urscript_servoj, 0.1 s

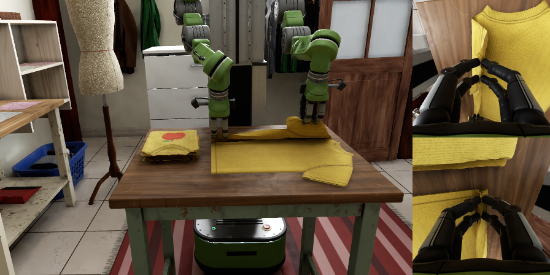R joints -15 -14 56 41 140 126 -29, 390 -93 823, -31 0 -95, -95 -1 31, 0, tips 18 -7 147, 18 9 148, -18 7 148, -18 -9 147. L joints 1 -6 43 59 115 153 -65, 423 206 876, -32 0 -95, 95 1 -32, 0, tips 18 6 146, 18 -9 147, -18 -9 147, -18 6 147. Torso joints 804. Base. Camera 1450 -104 1182, -94 -3 -33, -2 100 -3
servoj([-0.2623, -0.2368, 0.9798, 0.7124, 2.4513, 2.1955, -0.5141]) # right
rq_move(255) # right
set_thumb([0.018, -0.007, 0.147]) # right
set_index([0.018, 0.009, 0.148]) # right
set_middle([-0.018, 0.007, 0.148]) # right
set_ring([-0.018, -0.009, 0.147]) # right
servoj([0.0191, -0.1027, 0.7570, 1.0250, 2.0064, 2.6744, -1.1411]) # left
rq_move(255) # left
set_thumb([0.018, 0.006, 0.146]) # left
set_index([0.018, -0.009, 0.147]) # left
set_middle([-0.018, -0.009, 0.147]) # left
set_ring([-0.018, 0.006, 0.147]) # left
set_torso([0.804])
set_base([0.000, 0.000, 0.0000])

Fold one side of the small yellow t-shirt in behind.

servoj([-0.2551, -0.1685, 0.9463, 0.6522, 2.4498, 2.2124, -0.5324]) # right
set_thumb([0.018, 0.025, 0.125]) # right
set_index([0.018, -0.035, 0.114]) # right
set_middle([-0.018, -0.036, 0.113]) # right
set_ring([-0.018, 0.034, 0.114]) # right
servoj([0.0165, 0.0139, 0.6696, 0.9528, 2.0351, 2.6369, -1.1065]) # left
set_thumb([0.018, -0.024, 0.126]) # left
set_index([0.018, 0.034, 0.114]) # left
set_middle([-0.018, 0.033, 0.115]) # left
set_ring([-0.018, -0.036, 0.114]) # left
